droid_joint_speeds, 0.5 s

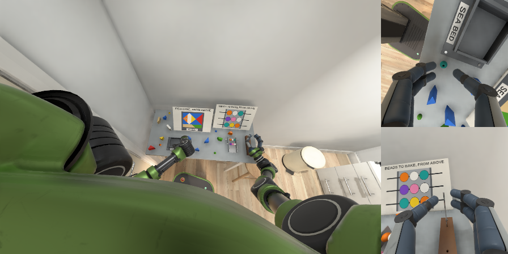R joints 36 13 34 90 -91 -43, 559 -300 101, 97 25 1, 25 -97 -1, 22, tips 0 -20 145, 12 19 146, -12 19 146. L joints -30 -22 104 -38 -65 -109, 339 141 46, 0 0 -100, 87 49 0, 32, tips 0 25 146, 12 -24 147, -12 -24 147. Torso joints 813. Base. Camera 91 19 957, 41 14 -90, 32 -95 0

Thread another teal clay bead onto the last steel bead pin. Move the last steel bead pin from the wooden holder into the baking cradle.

[-0.01, 0.02, -0.05, 0.03, -0.01, -0.02, 0.95, 0.000, 0.020, 0.000, 0.000, -0.015, 0.000, 0.000, -0.016, 0.000, 0.01, 0.04, -0.21, -0.05, 0.13, 0.11, 0.90, 0.000, -0.019, 0.000, 0.000, 0.022, 0.000, 0.000, 0.023, 0.000, 0.000, 0.000, 0.000, 0.000]
